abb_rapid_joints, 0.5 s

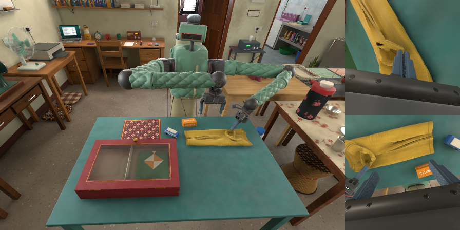R joints 104 25 -87 105 -75 95 -99, 686 48 223, 0 0 -100, 0 -100 0, 110. L joints 106 73 -115 131 86 -37 -89, 640 246 35, 38 -56 -73, -41 61 -68, 3. Torso joints 480. Base. Camera 1438 -239 813, -77 6 -63, 5 100 3
T_ROB_R: MoveAbsJ [104.3,25.2,-86.6,104.6,-75.4,95.5,-99.3], vmax, fine, tool0;
T_ROB_R: g_MoveTo 110.0;
T_ROB_L: MoveAbsJ [105.9,73.4,-115.1,131.0,85.7,-36.8,-88.5], vmax, fine, tool0;
T_ROB_L: g_MoveTo 2.6;
Set_torso [479.7];
Set_base [0.0,0.0,0.0];

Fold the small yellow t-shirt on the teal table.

T_ROB_R: MoveAbsJ [104.5,25.2,-86.7,104.6,-75.2,95.4,-99.3], vmax, fine, tool0;
T_ROB_L: MoveAbsJ [112.0,70.1,-113.7,127.5,99.5,-47.5,-80.4], vmax, fine, tool0;
T_ROB_L: g_MoveTo 0.0;
Set_torso [478.8];
